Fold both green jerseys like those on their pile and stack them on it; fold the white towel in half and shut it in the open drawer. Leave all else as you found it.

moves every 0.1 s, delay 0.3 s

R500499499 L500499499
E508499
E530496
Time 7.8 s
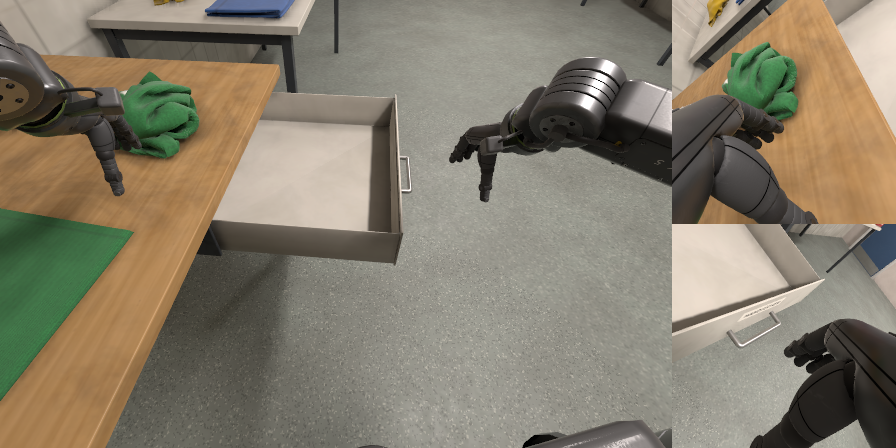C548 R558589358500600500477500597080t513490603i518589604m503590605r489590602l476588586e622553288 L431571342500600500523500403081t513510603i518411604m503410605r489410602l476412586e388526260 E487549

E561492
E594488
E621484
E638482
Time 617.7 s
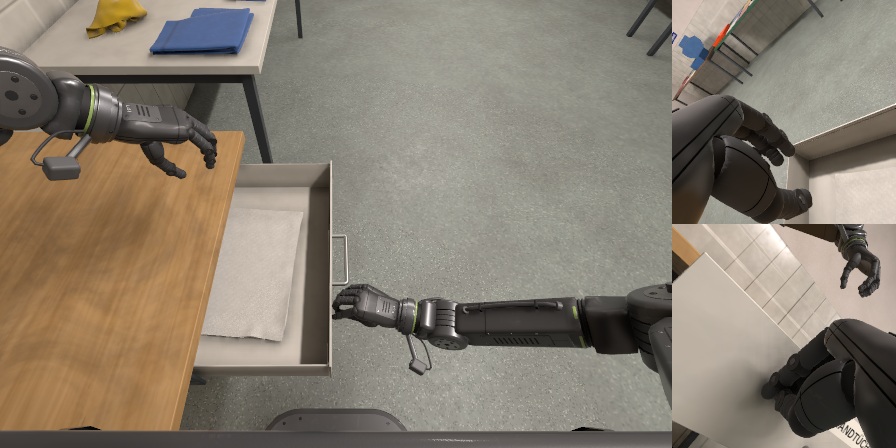C555 R503655308426564518437423515000t511541597i520539605m503542604r490542602l477544592e604596283 L451588339509599514411514456030t512482605i517440605m503439606r490439602l477438592e380558267 E500555

R481499499
R481499499e487507505
R481500499
R481500499t496485503m500500501
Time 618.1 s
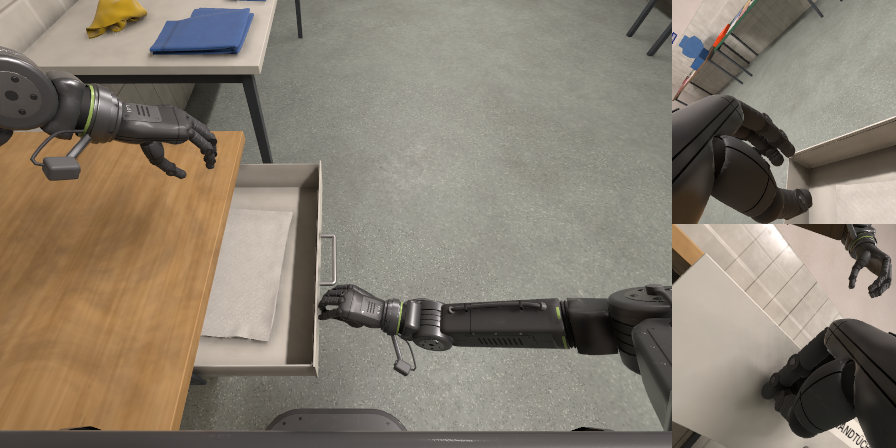C555 R496654308426564518437423515000t511541597i520539605m503542604r490542602l477544592e600599283 L451588339509599514411514456030t512482605i517440605m503439606r490439602l477438592e380558267 E500555

R481500499
R481499498i503507502
R481499498t498490503i502506502
R481499499t501497502i501505501
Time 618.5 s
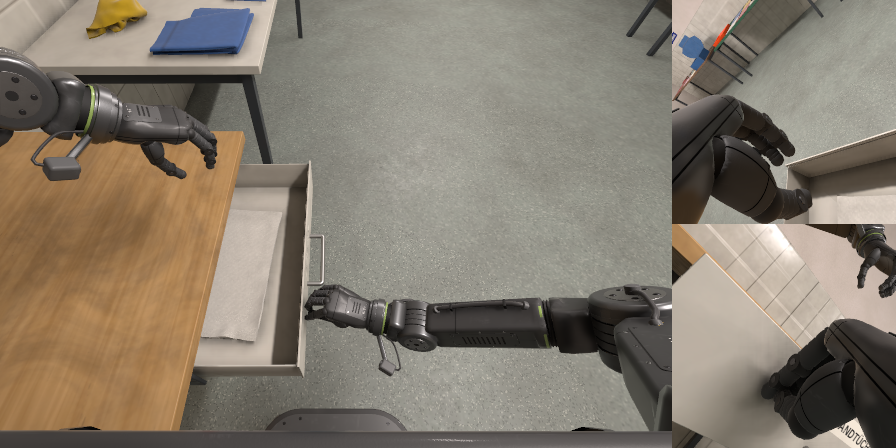C555 R490655308425564518438423515000t511538598i520539605m503541604r490542602l477544592e597601284 L451588339509599514411514456030t512482605i517440605m503439606r490439602l477438592e380558267 E500555

R481500499t502495502i500504501
R481500499t503507498i499498499m501497498
R481500499t504519494i498492497m501494497
R481500499t505529488i498487494m501492495
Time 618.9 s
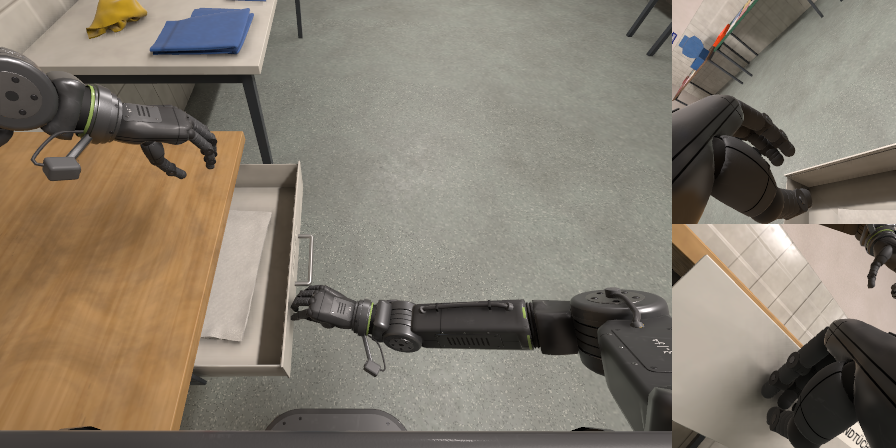C555 R483655307425564518438423515003t509525602i520540604m503542605r490542602l477544592e591605285 L451588339509599514411514456030t512482605i517440605m503439606r490439602l477438592e380558267 E500555

R480499498t504522490i498490495
R481499499t502513495i499494498m500497499
R481499499t502504499i502498500m501500500
R481499499t501495501i502504501m501502501
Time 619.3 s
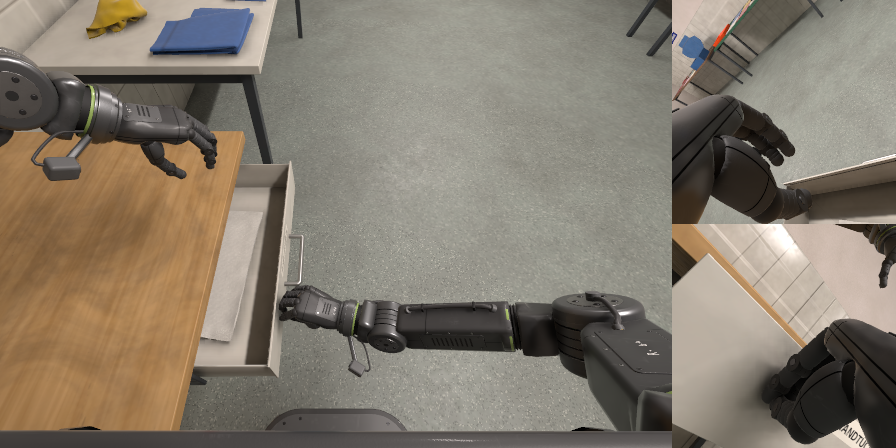C555 R476655307425564518438423515000t510535599i516536603m503538603r490542602l477544592e587608284 L451588339509599514411514456030t512482605i517440605m503439606r490439602l477438592e380558267 E500555

R481499499t500492502i500507502m501503501
R481500499i500506502m500502501
R482500498
R484499498
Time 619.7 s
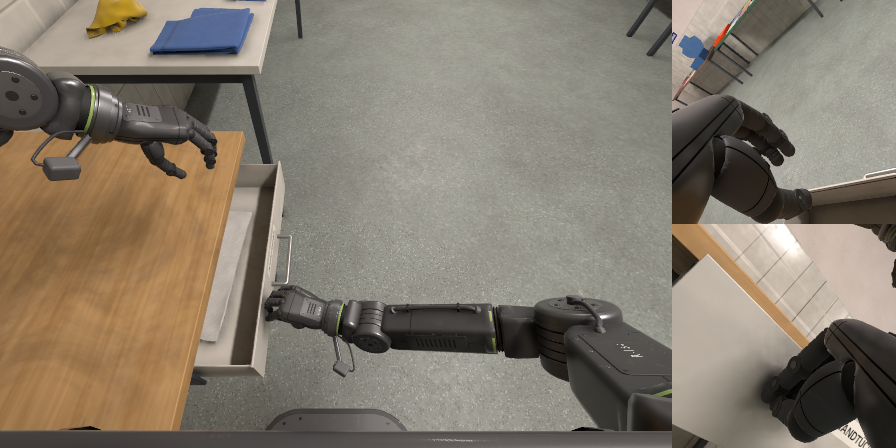C555 R470655307425564518438423515000t510532600i519537603m503539604r490542602l477544592e582611284 L451588339509599514411514456030t512482605i517440605m503439606r490439602l477438592e380558267 E500555

R487499499t502509498i500499500m500499500
R490499499t503521492i499492496m501496498
R494500499499500500500t504526488i499489494m501495497
R497500499t503517493i500492496m500497498
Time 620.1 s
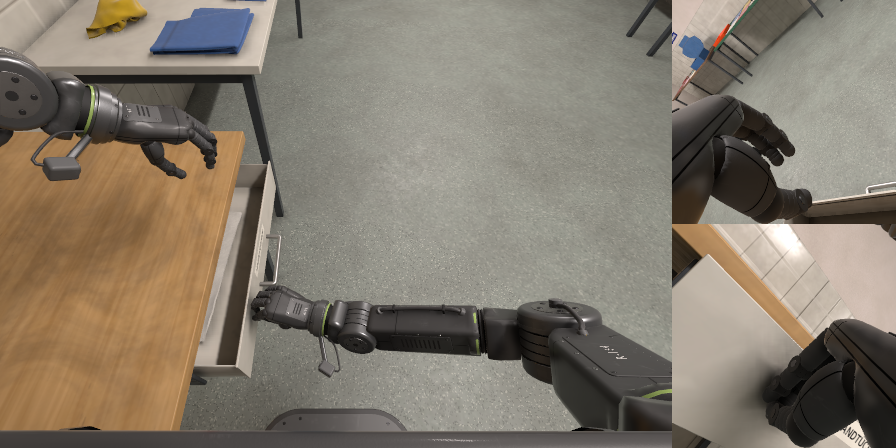C555 R465655307425564518438423515000t510528601i518537604m503539604r490542602l477544592e578612284 L451588339509599514411514456030t512482605i517440605m503439606r490439602l477438592e380558267 E500555

Rt503507498i503497499m499499499
Rt502497501i504502501m499501500
Rt502494502i504504502m500502501
Rt501494501
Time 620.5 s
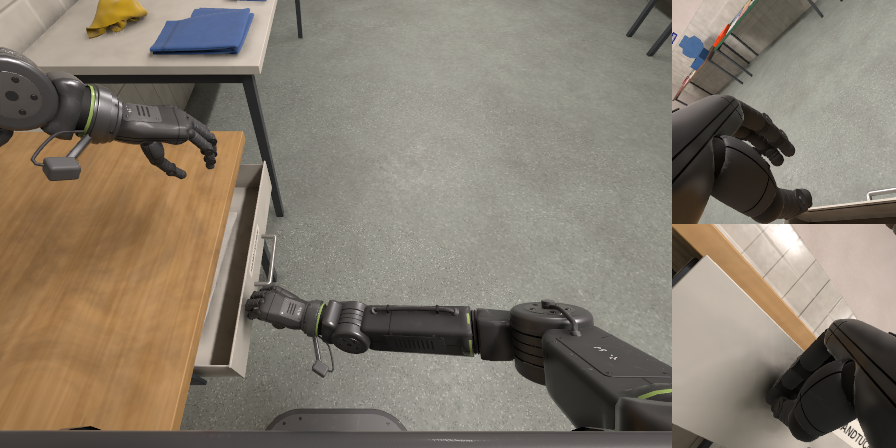C555 R463655307425564518438423515000t509534600i515537603m504539604r490542602l477544592e576613284 L451588339509599514411514456030t512482605i517440605m503439606r490439602l477438592e380558267 E500555

hold
R499499499t501502499i501502501m501500500
R498499499t502515495i500495498m500497498
R497499499t504525488i499489494m501494496
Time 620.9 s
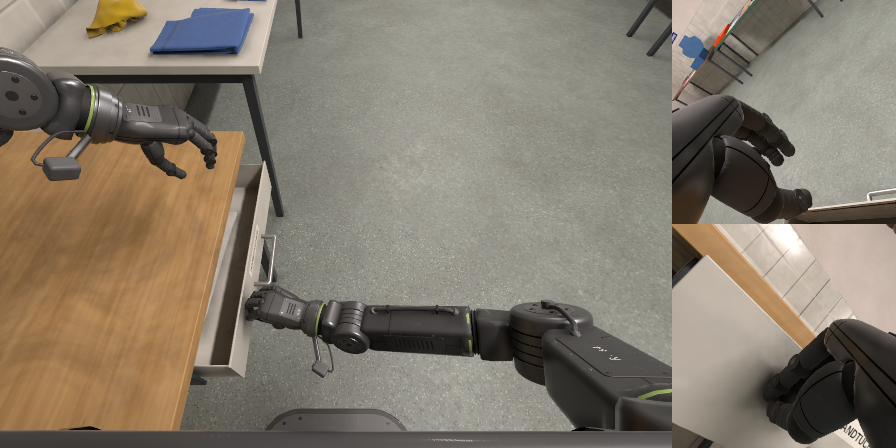C555 R463655307426564518438423516000t510529602i518538604m503540605r490542602l477544592e576613284 L451588339509599514411514456030t512482605i517440605m503439606r490439602l477438592e380558267 E500555

R496500499t504522490i498490495
R495500499t502510496i499496498m500498499
R494500499t502500500i502500500m499500500
R495500499t501492502i503504501m499502501
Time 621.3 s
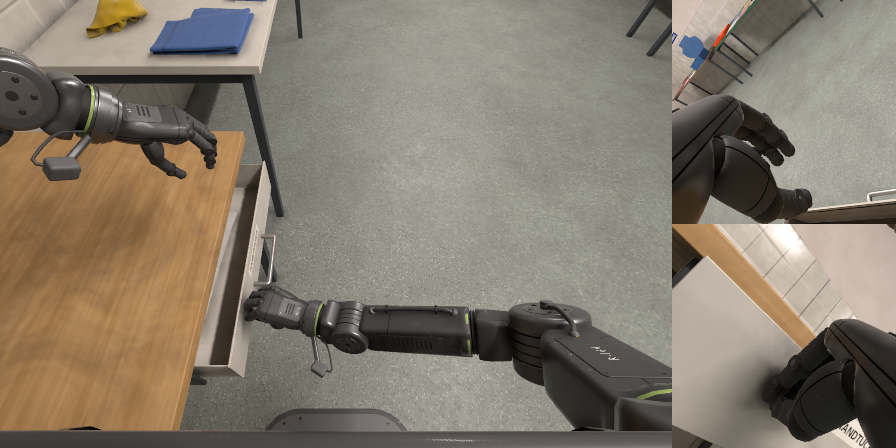C555 R462655307425564518438423516000t510535600i516537604m504539604r490542602l477544592e575613284 L451588339509599514411514456030t512482605i517440605m503439606r490439602l477438592e380558267 E500555

R495500500e494499504
R495500500e494499503
R494499499t501501500i500501501m500501501e494500503
R494499499t502515495i499494499m500497499
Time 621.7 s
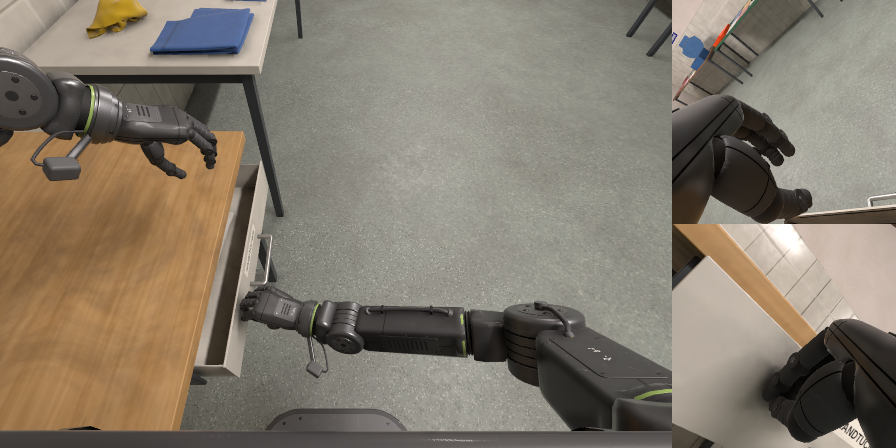C555 R460655307425564518438423515000t511531601i519538604m503540604r490542602l477544592e573614284 L451588339509599514411514456030t512482605i517440605m503439606r490439602l477438592e380558267 E500555

R494499499t504525489i498489495m500494497
R495500499t503522490
R495500499501500500500t502510496i499495498m501498499
R495500500t502500500i502501500m501501500
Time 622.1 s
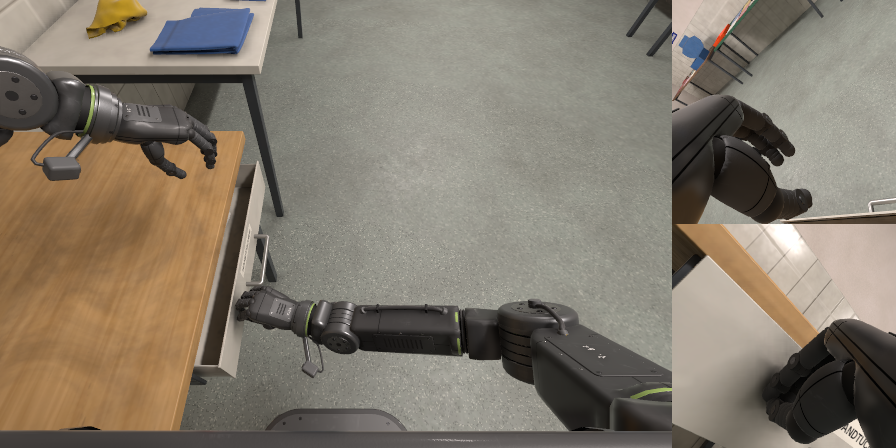C555 R458655307425564518438423515000t511533601i519537604m503539604r490542602l477544592e572614284 L451588339509599514411514456030t512482605i517440605m503439606r490439602l477438592e380558267 E500555

R494500499t502492502i502505502m501502501
R494499499i501505502m500502501
R494499499
R495499500
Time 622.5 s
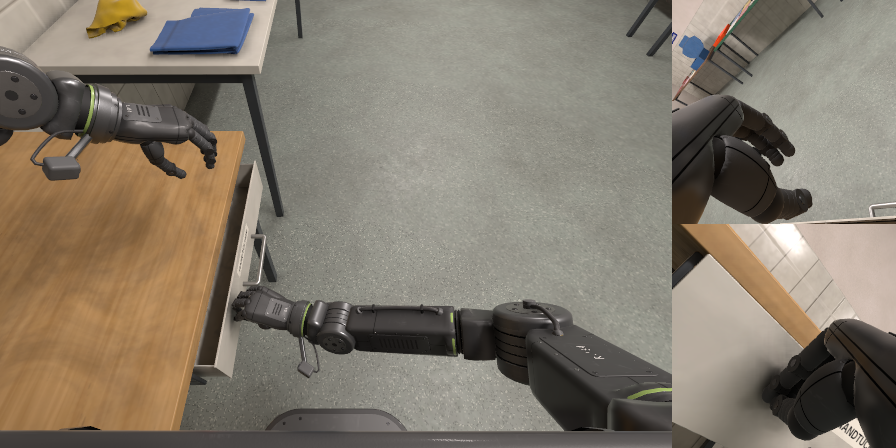C555 R456655307425564518438423515000t510533601i519537604m503539604r490542602l477544592e570614284 L451588339509599514411514456030t512482605i517440605m503439606r490439602l477438592e380558267 E500555

R495499500t501509497i500498499m500499499
R495499499t503521491i498492496m500496497
R494500499t504526487i498489494m501494496
R494500499t503516493i498493496m501497498
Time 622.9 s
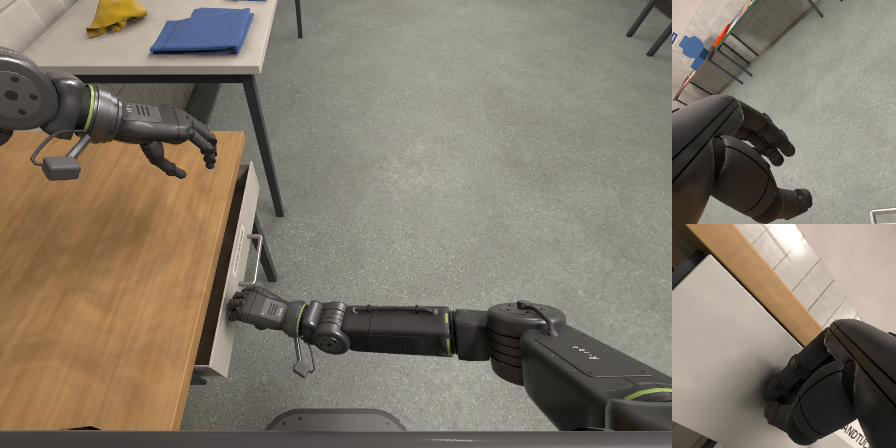C555 R454655307426564518437423515000t511528602i518538604m503540605r490542602l477544592e568615284 L451588339509599514411514456030t512482605i517440605m503439606r490439602l477438592e380558267 E500555

R494500499t502505498i500498499m500499500
R495500499t501496501i502502501m499501501
R495500499t501493502i502504502m499502502
R495500499m500502501
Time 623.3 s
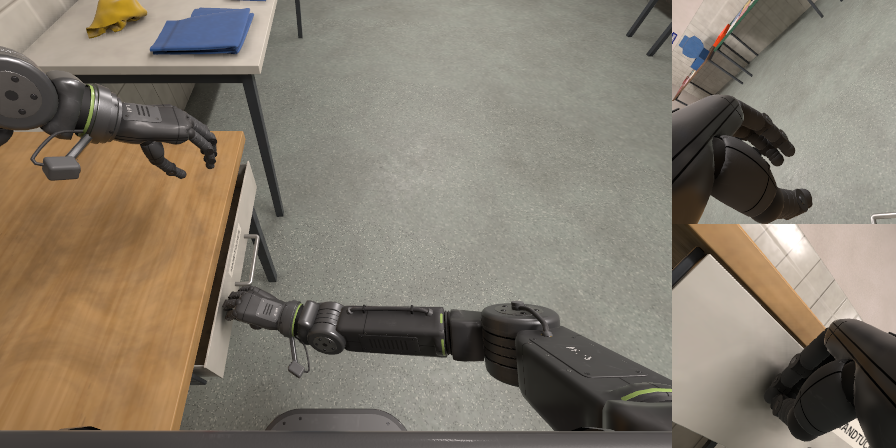C555 R452655306425564518438423515000t511535600i517538604m504539603r490542602l477544592e566615284 L451588339509599514411514456030t512482605i517440605m503439606r490439602l477438592e380558267 E500555

R494499499
R494499499t501501500i501502501m500500499
R495499499t502515495i500495498m500497498
R495500499t504525488i499489494m501494496
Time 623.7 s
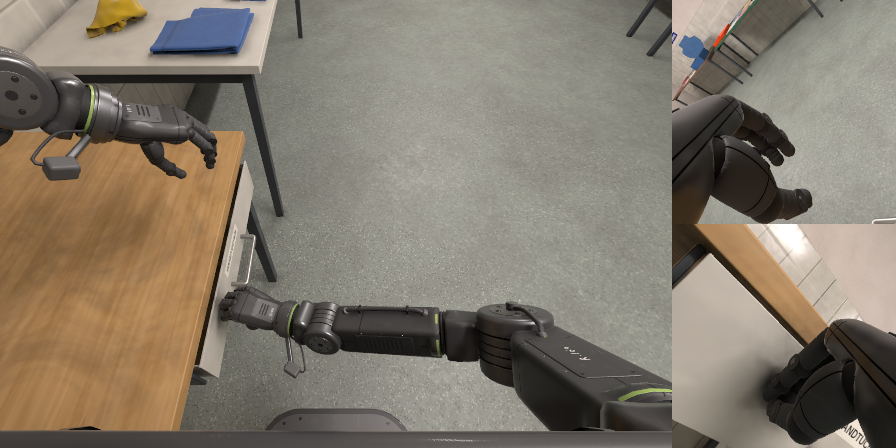C555 R450655306426564518438423515000t511529602i518538604m503540605r490542602l477544592e564615284 L451588339509599514411514456030t512482605i517440605m503439606r490439602l477438592e380558267 E500555

R495500499t503522489i499491495m501495497
R494500499t502510495i499496498m500498499
R494500498t502500499i503500500m499500500
R494500498t501493502i504504502m499503502
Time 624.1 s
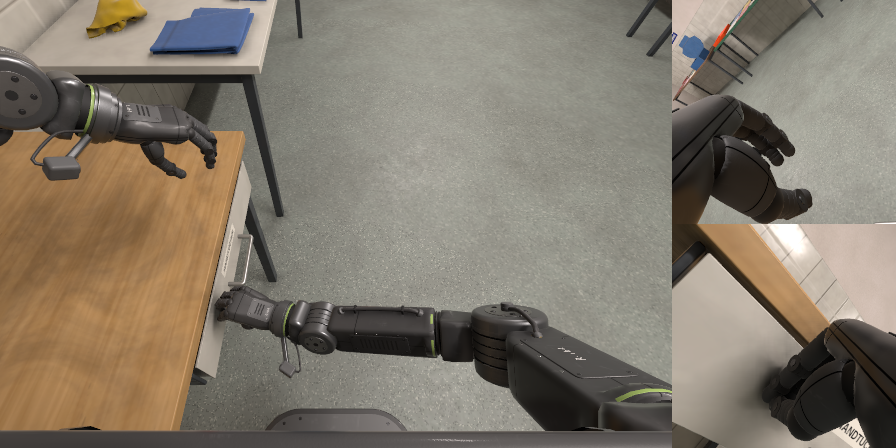C555 R448655307425564518438423515000t510535600i516537604m504539603r490542602l477544592e562616284 L451588339509599514411514456030t512482605i517440605m503439606r490439602l477438592e380558267 E500555

R493500499t500493502
R500500499i501506502
R501500499
hold
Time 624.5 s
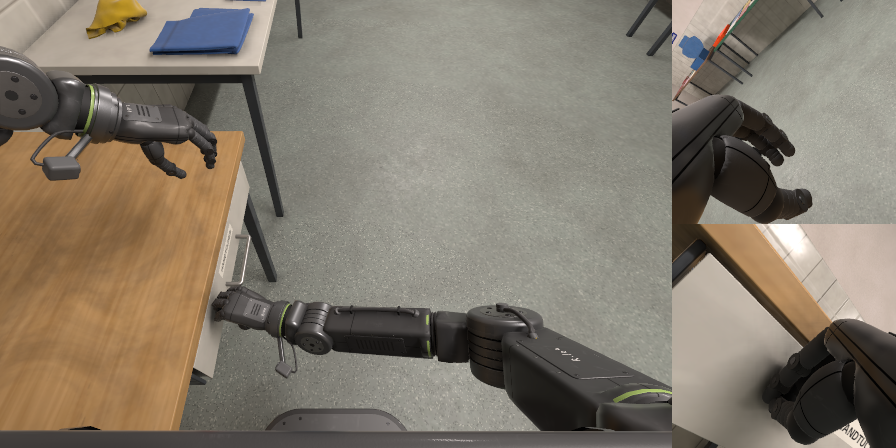C555 R447655307425564518438423515000t510531601i518536603m503537603r490542602l477544592e561616284 L451588339509599514411514456030t512482605i517440605m503439606r490439602l477438592e379558268 E500555

Rt501499500m500503501
hold
Rt501500500
R500500499t501505499i501503501m500501501 Li500499500r500499500l500499500
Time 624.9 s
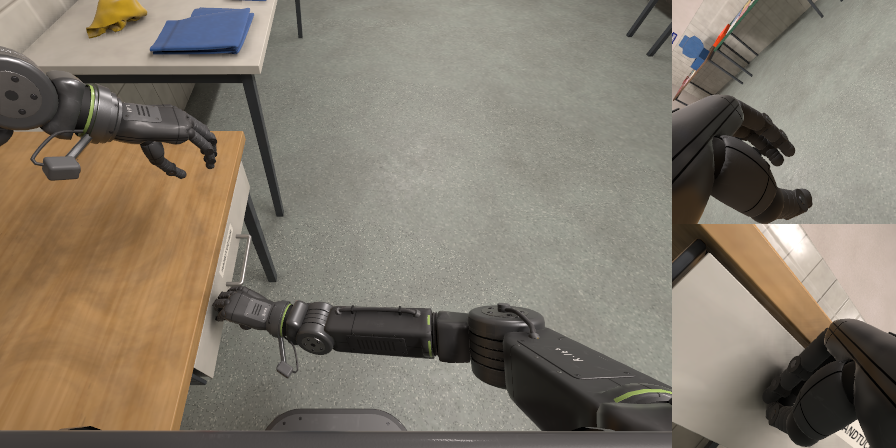C555 R447655306425564518438423515000t510528602i518536603m504538603r490542602l477544592e562616284 L451588339509599514411514456030t512482605i517440605m503439606r490439602l477438592e380558267 E500555

R505500498t502515495i500498499m500499500 L501499498
R511499498t503518493i500496499m500498499 L502498497t500501500m500499500
R519498498t502512496i501500500m500500499r500501500l500501500 L503497495i500499500r500499500l500499500
R526497499t501500501i501508503m500506501r500505500l500504500 L504496494t501502500i500498500m500498500r500498500l500498500
R530496499t500494503i500513503m500507501r500507500 L505496493
R532496498500500500500t500493503m500507501l500504500 L505496493t500503500i500498500m500498500r500498500l500498500
